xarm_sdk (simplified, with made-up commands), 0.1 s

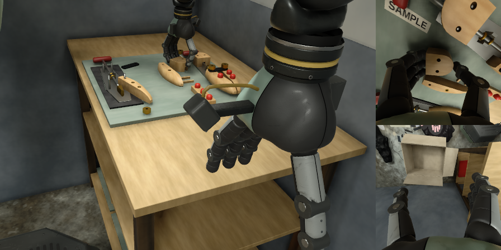R 376 -570 220, 0 0 -100, 0 100 0, 126, tips 0 -75 145, 23 74 147, 0 74 147, -23 74 147. L 632 245 47, 0 2 -100, 41 -91 -2, 52, tips 0 38 145, 23 -31 146, 0 -32 146, -23 -32 147. Base. Camera 181 -767 467, 38 76 -53, 91 -41 6
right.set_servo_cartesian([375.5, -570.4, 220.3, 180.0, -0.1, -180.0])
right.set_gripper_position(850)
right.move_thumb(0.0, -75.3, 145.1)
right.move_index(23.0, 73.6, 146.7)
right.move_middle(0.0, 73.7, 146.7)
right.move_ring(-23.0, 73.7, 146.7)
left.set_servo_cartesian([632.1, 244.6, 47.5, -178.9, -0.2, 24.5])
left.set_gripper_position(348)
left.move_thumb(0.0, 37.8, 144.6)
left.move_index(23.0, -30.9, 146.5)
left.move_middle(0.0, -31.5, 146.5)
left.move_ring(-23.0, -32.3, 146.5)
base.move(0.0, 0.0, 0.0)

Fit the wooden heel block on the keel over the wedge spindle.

right.set_servo_cartesian([375.5, -570.7, 220.2, 179.9, -0.1, -180.0])
left.set_servo_cartesian([631.8, 244.4, 51.5, -178.9, -0.2, 24.5])
left.set_gripper_position(247)
left.move_thumb(0.0, 19.9, 140.7)
left.move_index(23.0, -21.0, 144.6)
left.move_middle(0.0, -22.1, 144.5)
left.move_ring(-23.0, -22.3, 144.7)
base.move(0.0, 0.1, 0.0)
